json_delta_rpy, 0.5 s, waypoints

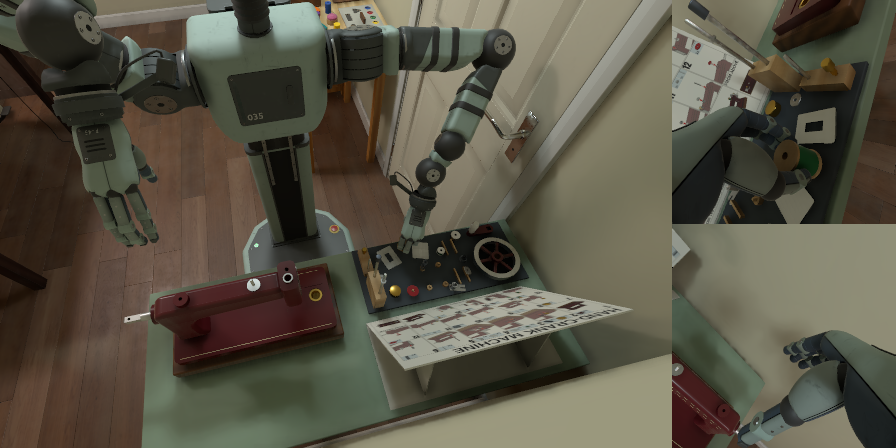R 438 -184 478, 0 0 -100, 100 0 0, 81, tips 13 -10 103, 18 89 104, 3 90 105, -11 90 102. L 361 277 50, 0 0 -100, -86 51 0, 24, tips 13 -20 104, 20 -57 105, 5 -56 105, -8 -36 47. Base. Camera 750 -7 849, -52 13 -85, 24 97 0

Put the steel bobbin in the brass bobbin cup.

{"right": {"position": {"x": -0.1, "y": 0.1, "z": 0.0}, "rotation": {"roll": 0.1, "pitch": 0.0, "yaw": 0.0}}, "left": {"position": {"x": 0.5, "y": 1.0, "z": -3.5}, "rotation": {"roll": -0.4, "pitch": -0.3, "yaw": 0.0}, "grip": 0.12, "thumb": {"thumb_x": 0.9, "thumb_y": -11.0, "thumb_z": -2.6}, "index": {"index_x": -0.9, "index_y": 5.7, "index_z": -1.3}, "middle": {"middle_x": 0.0, "middle_y": 5.2, "middle_z": -1.5}, "ring": {"ring_x": 0.0, "ring_y": 0.4, "ring_z": 0.4}}, "base": {"forward": -0.1, "left": 0.0, "turn_left": 0.0}}
